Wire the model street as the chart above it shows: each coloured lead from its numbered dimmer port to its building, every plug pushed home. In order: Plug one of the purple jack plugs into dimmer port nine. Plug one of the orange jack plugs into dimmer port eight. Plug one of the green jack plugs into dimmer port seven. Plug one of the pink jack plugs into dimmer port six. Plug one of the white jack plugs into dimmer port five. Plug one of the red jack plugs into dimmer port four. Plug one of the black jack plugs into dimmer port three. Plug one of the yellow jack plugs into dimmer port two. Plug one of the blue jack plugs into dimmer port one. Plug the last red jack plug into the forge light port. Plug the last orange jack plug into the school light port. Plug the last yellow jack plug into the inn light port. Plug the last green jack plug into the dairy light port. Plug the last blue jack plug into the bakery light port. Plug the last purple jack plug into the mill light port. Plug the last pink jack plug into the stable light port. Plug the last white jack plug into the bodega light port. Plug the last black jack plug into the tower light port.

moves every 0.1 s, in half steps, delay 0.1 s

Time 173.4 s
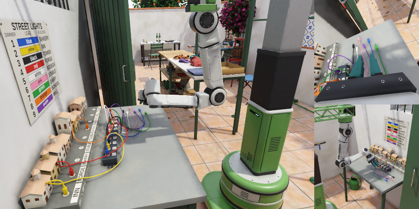C522 R479617532474561575597519518021e576593494

R515572554516492471500
R509568533511494480500
R505560517506496489500
R503542508503498493500
R500518502
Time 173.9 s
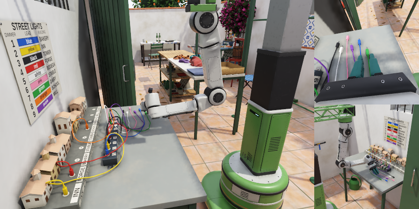C522 R482634541481557580597500524021e576593495

hold
hold
R497502517500500500503
R494506535
R491510544
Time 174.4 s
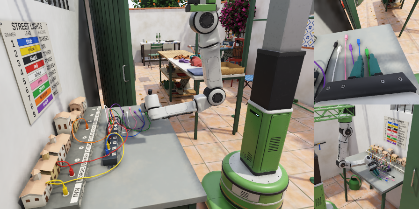C522 R481635544481557580597499524021e575593495

R490514540
R493518532
R496520523
R499520516
R498516511
